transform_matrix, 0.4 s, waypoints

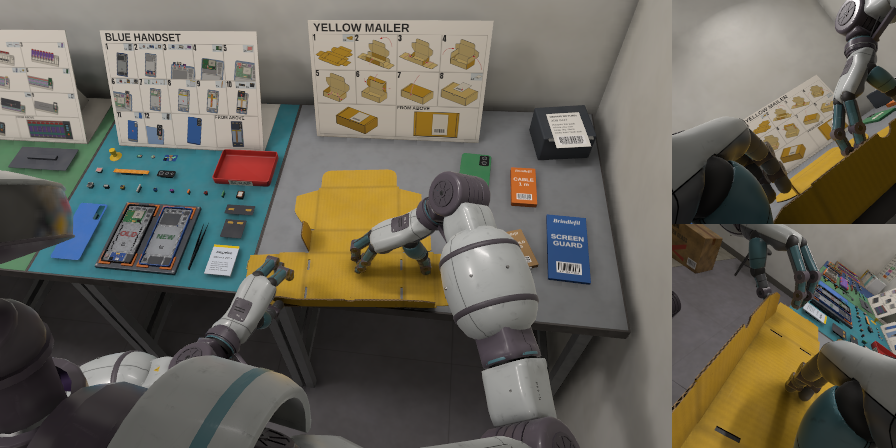R 612 -200 20, 1 3 -100, -17 98 2, 119, tips 22 -11 152, 30 130 154, 6 130 154. L 482 2 53, 66 -5 -75, -75 7 -66, 44, tips 22 -26 153, 30 -90 154, 5 -90 155. Base. Camera 22 -358 986, 55 25 -79, 29 -95 -10
right matrix: -0.985 -0.173 0.009 0.612 -0.173 0.985 0.027 -0.200 -0.014 0.025 -1.000 0.020; gripper: 0.119; thumb: 0.022 -0.011 0.152; index: 0.030 0.130 0.154; middle: 0.006 0.130 0.154
left matrix: -0.092 -0.747 0.658 0.482 -0.996 0.075 -0.055 0.002 -0.008 -0.661 -0.751 0.053; gripper: 0.044; thumb: 0.022 -0.026 0.153; index: 0.030 -0.090 0.154; middle: 0.005 -0.090 0.155
base: 0.000 0.000 0.000

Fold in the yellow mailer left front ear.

right matrix: -0.984 -0.177 0.000 0.610 -0.177 0.984 0.004 -0.202 -0.001 0.004 -1.000 0.010; gripper: 0.105; thumb: 0.023 -0.009 0.152; middle: 0.008 0.122 0.156
left matrix: -0.381 -0.726 0.573 0.509 -0.925 0.297 -0.239 -0.003 0.003 -0.620 -0.784 0.057; thumb: 0.022 -0.026 0.154; index: 0.030 -0.090 0.155
